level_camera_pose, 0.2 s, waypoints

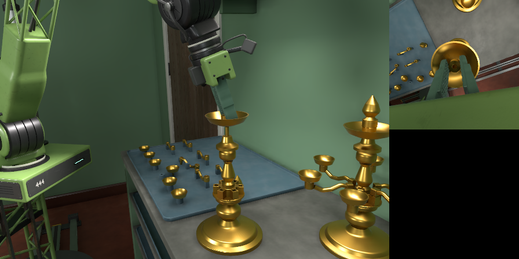R 67 141 606, 30 95 6, 20 0 -98, 23. Base. Camera 1170, -1 25 97, 100 5 0
R517535401530595506520500402023 B500500500

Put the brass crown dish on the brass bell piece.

R517536401530595506520500402010
